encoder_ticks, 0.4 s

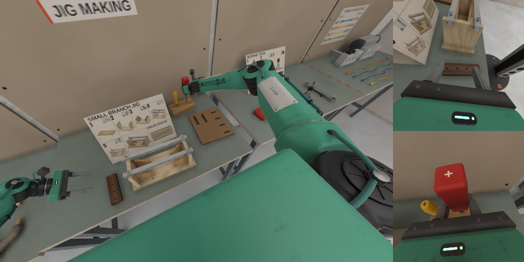R joints 85 30 -124 55 34 -13 -95, 904 -321 191, 82 8 -57, 8 -100 -1, 42. L joints 29 62 -50 87 -56 66 -96, 517 330 128, -2 -82 -58, -100 3 -1, 70. Torso joints 761. Base. Camera 125 -32 765, 55 -27 -79, -43 -90 0
3020,2385,635,2674,2438,1895,962,42,2383,2753,1474,3034,1412,2795,959,70,761,0,0,2048

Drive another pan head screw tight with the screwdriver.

3139,2482,594,2925,2443,1827,944,32,2383,2753,1474,3034,1412,2795,958,70,761,0,0,2048
